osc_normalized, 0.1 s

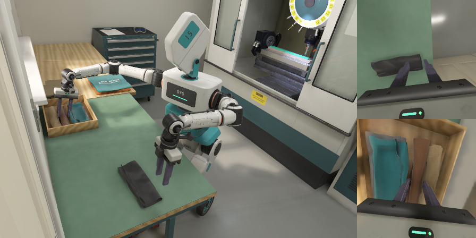R 523 -597 36, 22 -9 -97, 89 -39 24, 43. L 607 253 122, 7 -7 -100, 39 92 -4, 50. Base. Camera 1191 687 837, -72 -47 -51, -59 80 8

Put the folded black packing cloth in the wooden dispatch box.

[-0.001, 0.001, 0.014, 0.000, 0.000, 0.000, 0.32, 0.000, 0.000, 0.000, 0.000, 0.000, 0.000, 0.22, 0.000, 0.000, 0.000]
